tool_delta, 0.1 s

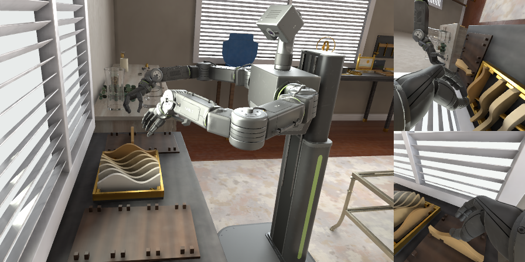R -256 410 1286, 13 80 -58, -95 -6 -30, 26, tips 13 20 104, 18 59 105, 3 59 105, -11 59 102, -23 60 92. L -150 411 1036, -55 83 -5, 12 2 -99, 26, tips 13 -20 105, 18 -59 105, 3 -59 105, -11 -59 102, -23 -60 92. Base. Camera 1331, 2 36 93, 100 -6 0

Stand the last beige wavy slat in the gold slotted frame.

R470505519499506512501t500499500i500500500m500501500r500500500l500500500 L500500500500500500501t500501500i500500500m500500500r500500500l500500500 B500500500
